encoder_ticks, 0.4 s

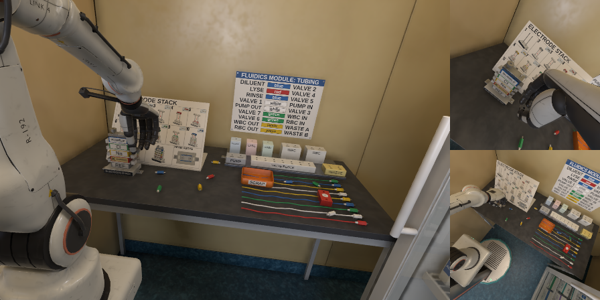R joints -2 -12 129 -1 31 -18, 537 55 146, 0 1 -100, 99 12 0, 14, tips 21 49 176, 30 83 178, 5 86 178, -18 80 173, -39 82 155. Torso joints 463. Base. Camera -233 -301 500, 92 4 -39, 8 -99 9
2020,1909,3516,2042,2395,1849,14,21,49,176,30,83,178,5,86,178,-18,80,173,-39,82,155,463,0,0,2048

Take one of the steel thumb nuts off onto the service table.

1998,1977,3611,1865,2209,2188,0,20,63,172,30,79,176,6,78,174,-18,80,173,-39,82,155,463,0,0,2048
